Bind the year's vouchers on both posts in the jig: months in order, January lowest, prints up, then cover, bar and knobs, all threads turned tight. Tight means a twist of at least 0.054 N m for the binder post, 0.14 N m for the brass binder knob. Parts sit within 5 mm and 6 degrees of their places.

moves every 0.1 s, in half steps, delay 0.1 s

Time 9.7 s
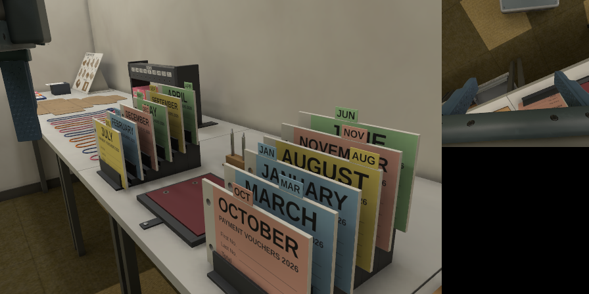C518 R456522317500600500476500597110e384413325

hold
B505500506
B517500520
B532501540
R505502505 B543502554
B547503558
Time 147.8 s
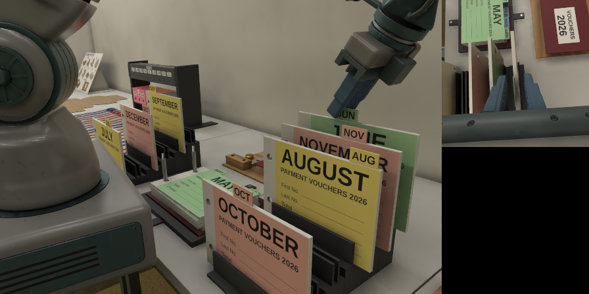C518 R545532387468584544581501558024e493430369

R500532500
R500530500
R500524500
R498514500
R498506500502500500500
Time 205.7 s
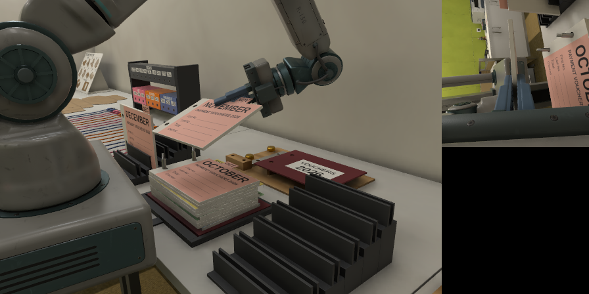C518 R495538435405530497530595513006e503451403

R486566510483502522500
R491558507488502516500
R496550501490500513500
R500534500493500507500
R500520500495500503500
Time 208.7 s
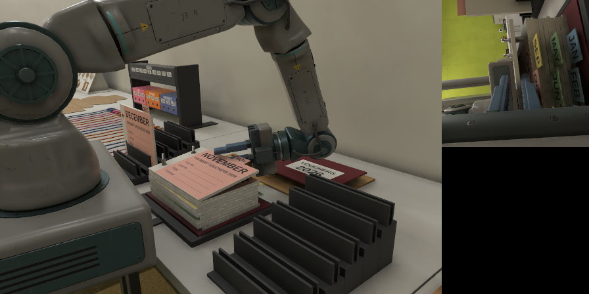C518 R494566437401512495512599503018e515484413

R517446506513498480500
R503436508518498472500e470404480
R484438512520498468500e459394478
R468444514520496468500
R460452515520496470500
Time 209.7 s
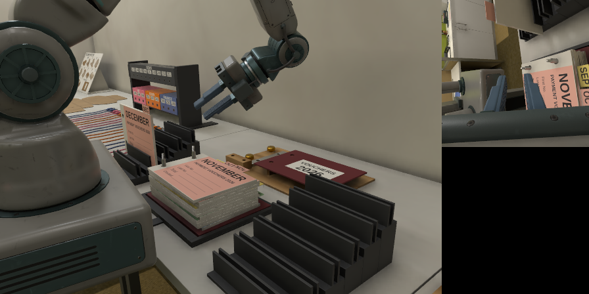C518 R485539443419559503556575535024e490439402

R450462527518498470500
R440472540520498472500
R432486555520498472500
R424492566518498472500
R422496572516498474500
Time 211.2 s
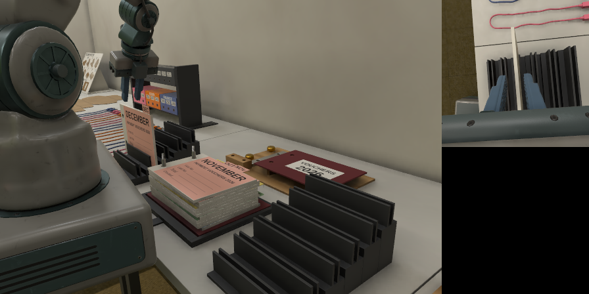C518 R438539484473590535582502558024e452422403

R502504500
hold
hold
R500504500
R500510500
R502520500
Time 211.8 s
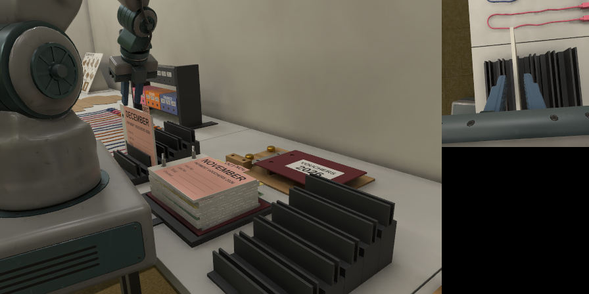C518 R437542484474589536582500558024e453423405

R502526500
R500530500
R500530500
R502524500502500498500
R500514500
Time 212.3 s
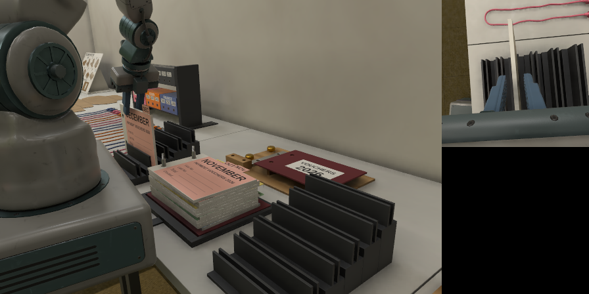C518 R437549484474589536582501558024e457427409

hold
hold
R500500498500500500476
hold
R500500500
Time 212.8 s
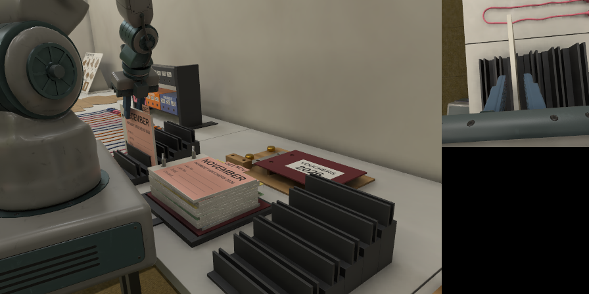C518 R437550484474589537582499558016e458428410

hold
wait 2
R500490500
R500476498
R503456496
R505436493
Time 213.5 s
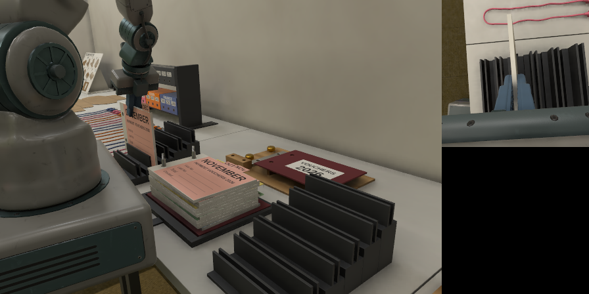C518 R437548484474589537582500558006e456426409

R512422484498500502500
R520414472497500504500
R527410463497500504500
R534410458497500504500
R534416456495500505500
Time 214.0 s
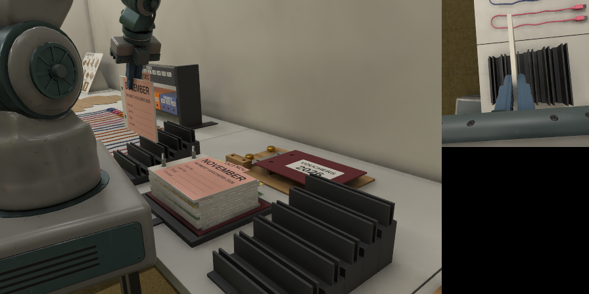C518 R442528479473589536582502558006e448418392

R538428455493500509500
R545452454488500514500
R551478452483500522500
R557498453480502528500
R559508452478502529500
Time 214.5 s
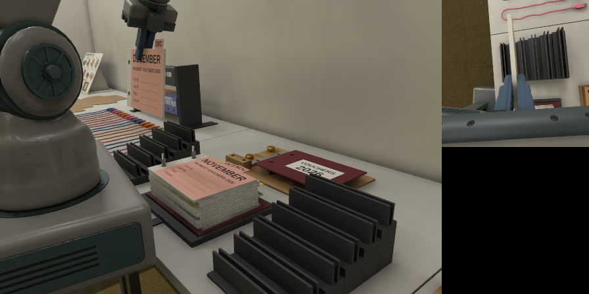C518 R453512466463589528581516557006e447414380

R559508450478500529500
R559510450478500529500
R559510452478502529500
R559508452478502529500
R557512453478500529500
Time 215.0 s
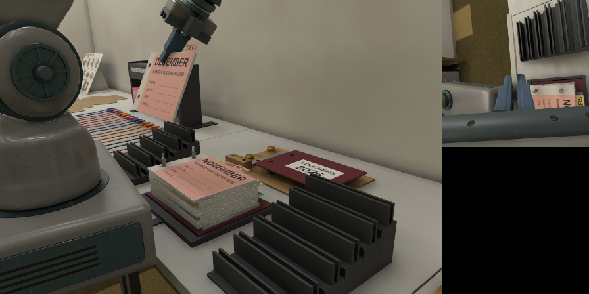C518 R469514453440579511573549548006e460419389

R552520459476500529500
R543536468476500529500
R534550474478502529500
R527558479478502529500
R525560481478502529500
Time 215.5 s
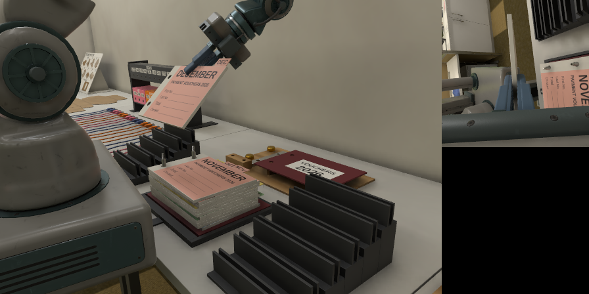C518 R482522443420560496556576534006e479430400

R525562483478502529500
R526562483478500529500
R526562483478500527500
R524562485478502527500
R520560487480502526500
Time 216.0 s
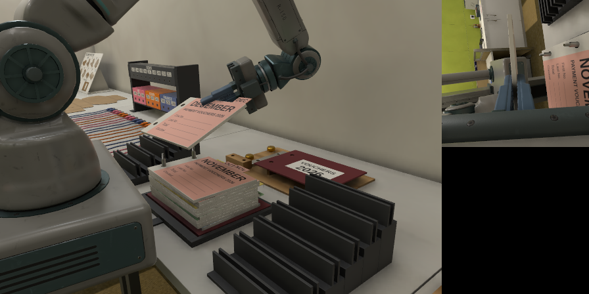C518 R489538438407535487533593516006e498452411

R515558490483500522500
R509554495485500518500
R502546498490502513500
R500534498495502507500
R498520498495500503500
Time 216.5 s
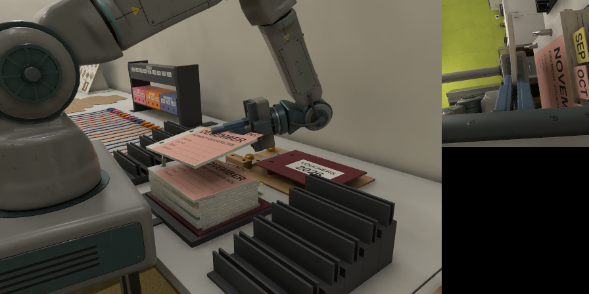C518 R492553436402514484514599501006e508474416

R498510500
hold
R500500500500500502500
hold
hold
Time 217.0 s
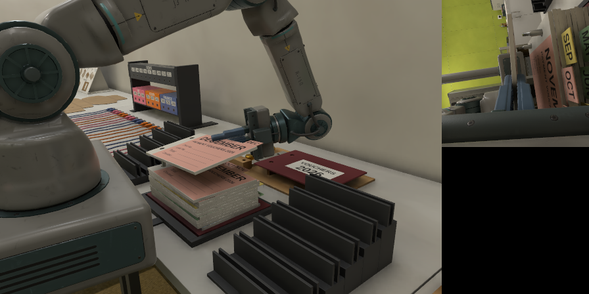C518 R492556436402512484512599499006e509477417

R500500500
R500504500498500500500
R500510500
R500516500498500498500
R500520498500500498500
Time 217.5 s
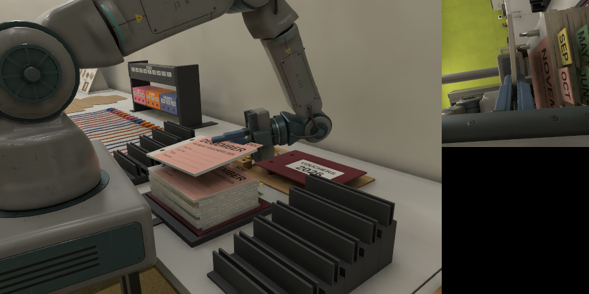C518 R492558436402512484512599498006e509478417

R500520498502500500500
R500520500504500503500
R500520500506500503500e511518493
R500514500
R500508498502500500510
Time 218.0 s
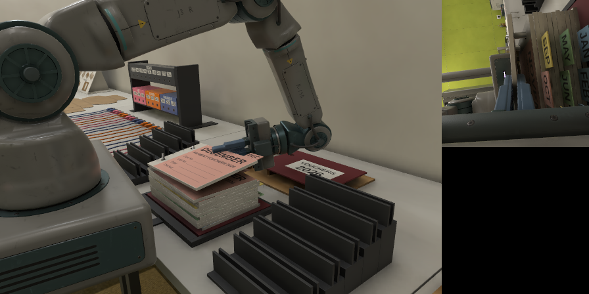C518 R492564436402512484512599502006e511483417

hold
hold
hold
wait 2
R508500501
R518498502502502500500
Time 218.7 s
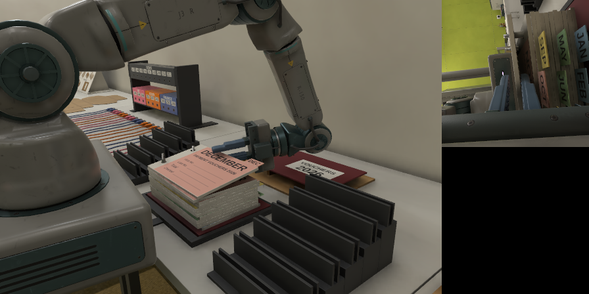C518 R493564436402512484512599502016e511483417

R530492504502508500500
R542484506500514500500
R548478505500524500500
R550476503500532500507e527488449
R557484496500536500500e533492438
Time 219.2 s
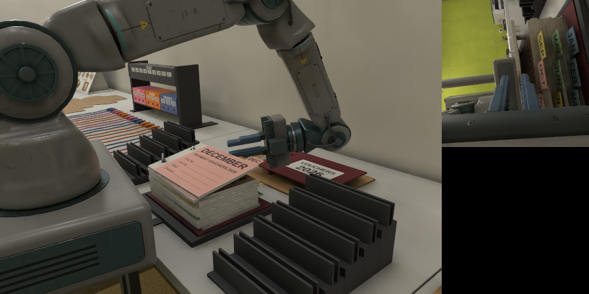C518 R502561437401513498513599501018e515484413

R564496489500538500507e535504436
R568506487500538500500e533512438
R569508483500538500507e533516434
R571508481500538500500e529516437
R573510482500538500507e524518443
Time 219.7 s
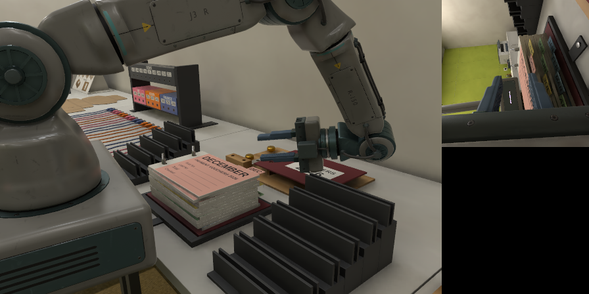C518 R520561434406512533512599497037e524485396

R573510484500538500500
R573510482500538500506
R573510480500538500500
R573510480500538500507
R573510482498538500500
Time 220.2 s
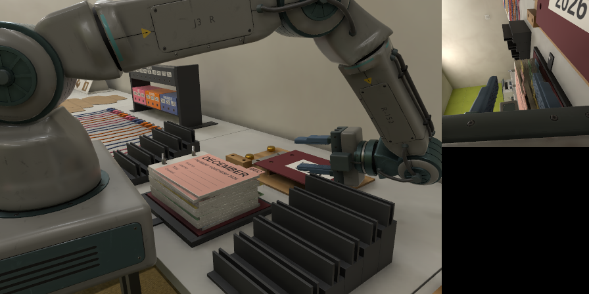C518 R540564429423513563510599493057e529489381

R571512481500536498503
R561522482500534500500
R547534484500530500500
R530546490500524500500
R517552492500520500500
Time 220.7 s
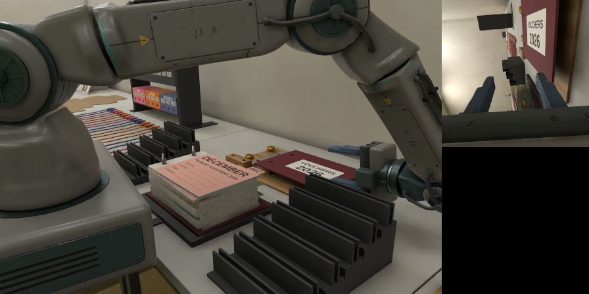C518 R557570425446513583508599490060e531494371

R509542495500514500500
R505528497500508500500
hold
R500504500
hold
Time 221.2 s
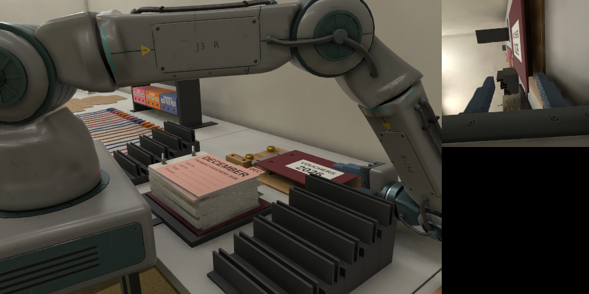C518 R558578424454513588507599489060e532501368

hold
R497500504
R495500509
R489498519
R486498526500500498500
R486500528
R486500528
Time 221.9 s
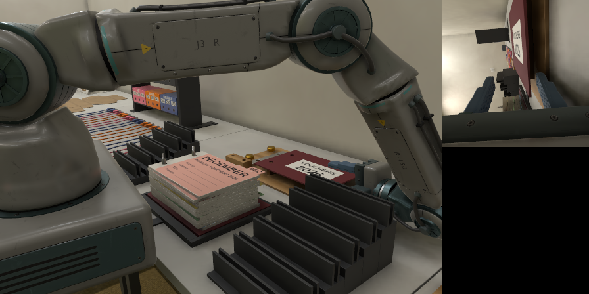C518 R556578428454513588507599489060e532499370

R489500523
R492498513
hold
R500500500
R500500500500500500460
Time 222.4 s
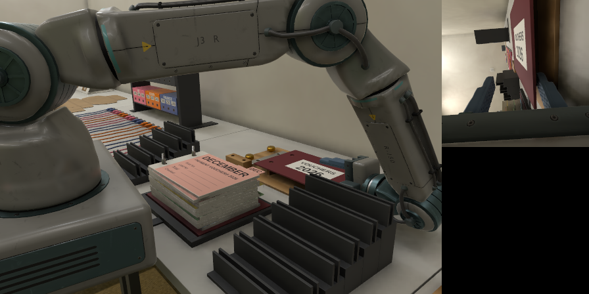C518 R554578432454513588508599489060e532498372

R500500500500500500460
R500500500500500500460
R500500500500500500480
hold
hold
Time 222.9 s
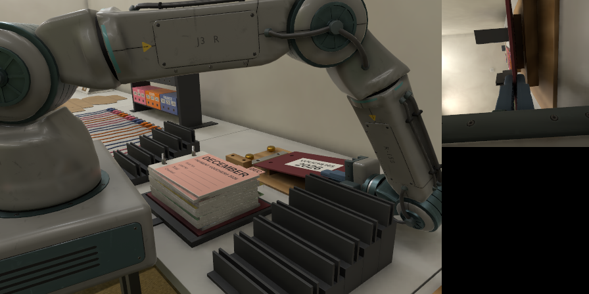C518 R554578432454513588507599489004e532498372

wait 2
R500492500
R500480500
R496458499
R492440499
R482424500
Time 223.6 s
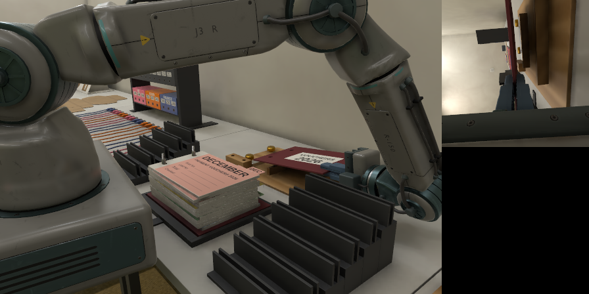C518 R553572432454514588508599488004e531494372

R472414498
R459416492
R446430484
R429454472
R417476460e476446487
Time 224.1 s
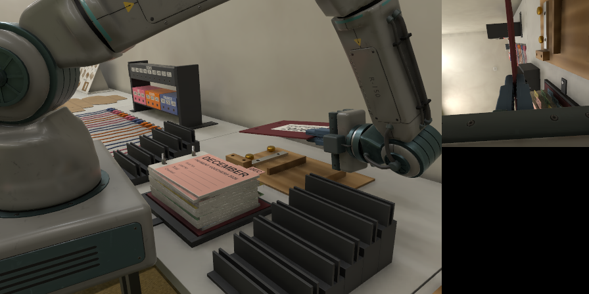C518 R543552430454514588508599488004e525471370

R409488453
R406494451
R404496451
R404496451
R406496451502498502500
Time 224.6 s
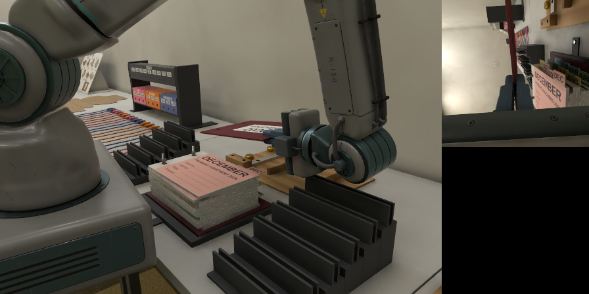C518 R518549417454514588508599489004e519458365

R408496451
R412502452
R421508455
R437518461
R450524467
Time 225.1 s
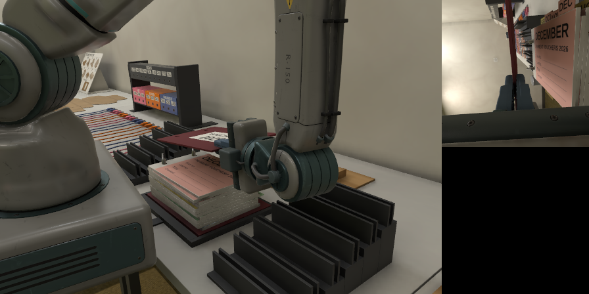C518 R495549405454513588507599489004e516454358

R467520477
R482514487
R493508495
hold
R500500500502500500500
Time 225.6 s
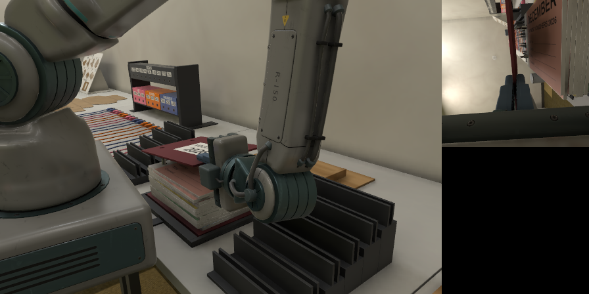C518 R488554400454513588507599489004e519458354

hold
hold
R500502498502500500500
R500506498
R500516498
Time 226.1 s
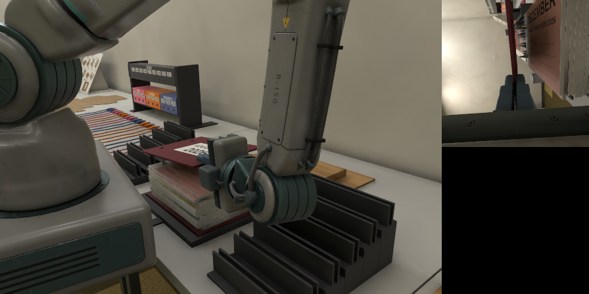C518 R488554400454512588507599490004e519459354

R500522498502500500500
R500526498
R500526500
R500520500502500500500
R502512500500500500528
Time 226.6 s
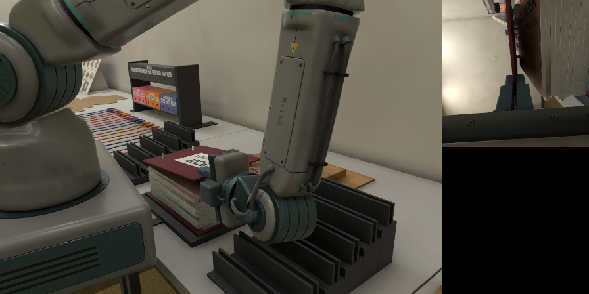C518 R488560400454512588507599490004e522466353

R500506500
hold
hold
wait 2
R503500494
R508498487500500500507
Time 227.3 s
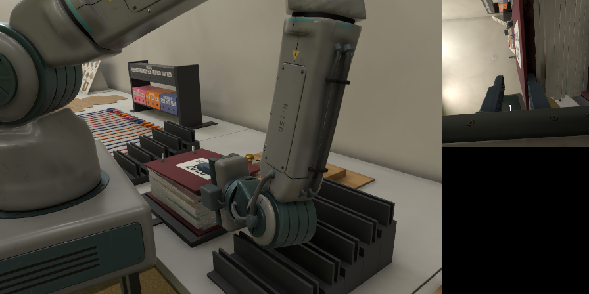C518 R488562400454512588507599490032e523467353

R511498481
R511500479500500500518
R513504476
R520510468494500497500
R531500464487500492500
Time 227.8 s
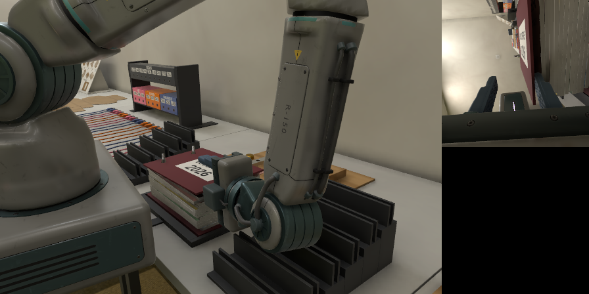C518 R489560398453508588505600493052e523468351

R538488471480500487500
R536464499474498484500
R535456527468496482497
R533470555466496481500
R530488579468496482496
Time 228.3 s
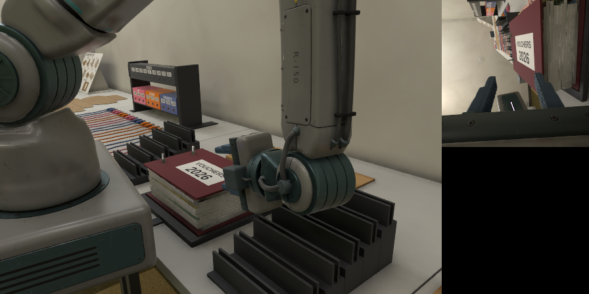C518 R499554395455529584515596476053e514451357

R527504597468498482500
R526512603468498480500
R526514605470498480500
R528516603470498482495
R526516603468498482500
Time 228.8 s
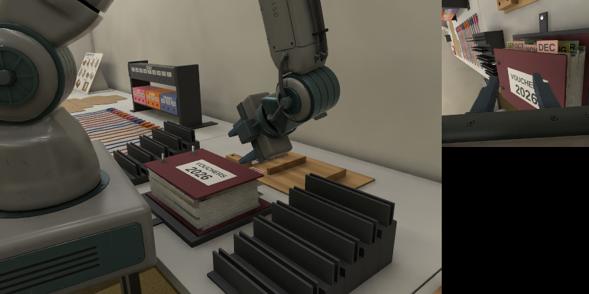C518 R506555420460560570533580450049e499437378

R528514603468500480497
R528512603470500480500
R529512601470498482500
R529512601470498482500
R526512603470498482495
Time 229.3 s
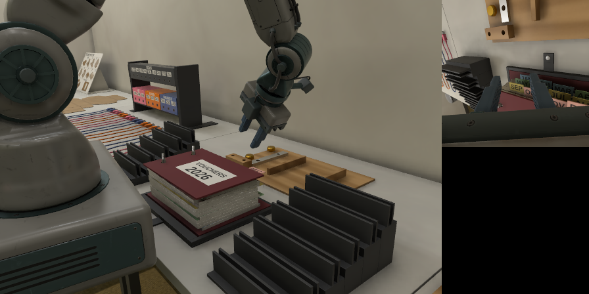C518 R514558448472583548546556431041e488436398

R527512601468498480500
R529514599468498480500
R532524593470498482500
R537540582470500482500e453586611
R541558566470500482500e448610614
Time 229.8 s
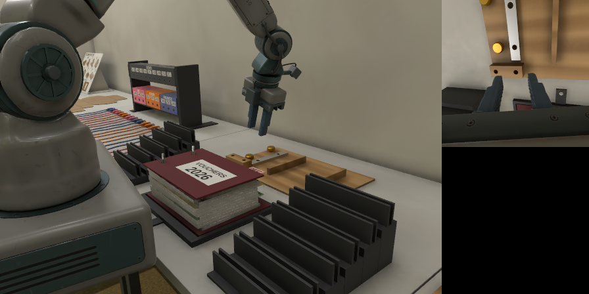C518 R522562475487597522555525421036e477447424

R537566556472498482500e456620599
R529554536480498487500e468602568
R522536519489492492500e474576545
R511518508497454495500e487538520
R504506501498412498500
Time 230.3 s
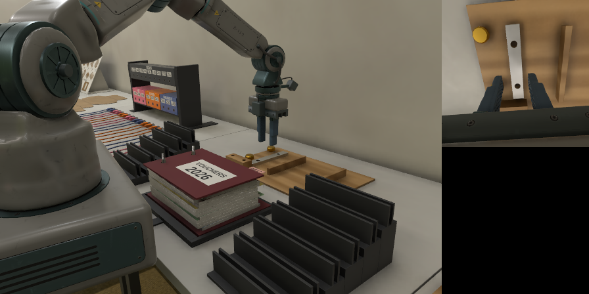C518 R530576489500600501560501420036e466474447

R503500496500394500500
R500500498500390500500
R500500500500388500500
R500498500500388500500
R502498498500390500500
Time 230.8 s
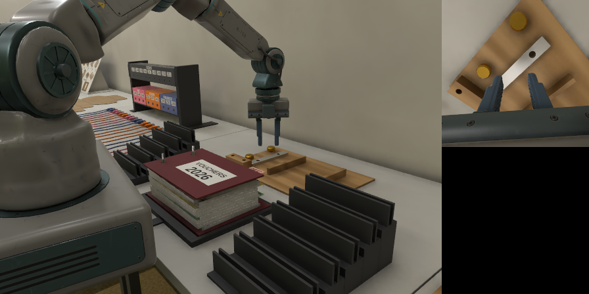C518 R531577489501600500600499501036e470472444

R500500498500390500500
R498500500500388500500
R500498500500388500500
R500500500500390500500
R500502500500390502500
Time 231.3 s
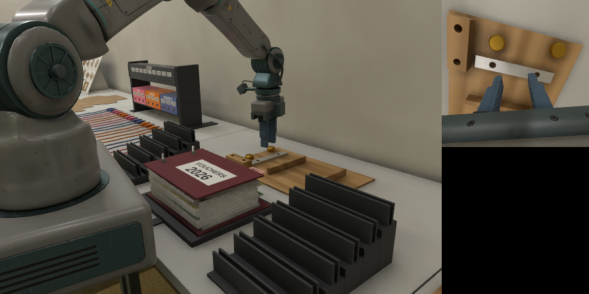C518 R531576489501600500549500587036e477468439

R500500500500388502500
R502498498500396500500
R500502500500430500500
R498508500500466500500
R500516500500476500500
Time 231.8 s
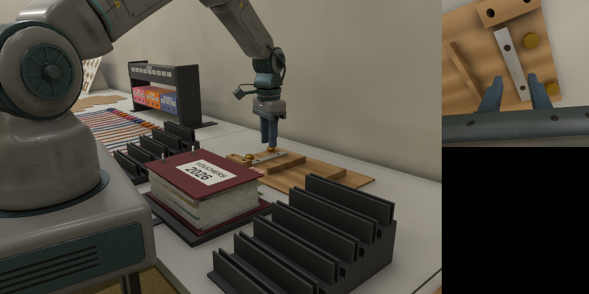C518 R531577489500600500461500592036e485467434

R500518498500474500500
R500516500500478500500
R500510500500486500500
R500504500500492500500
R500502498
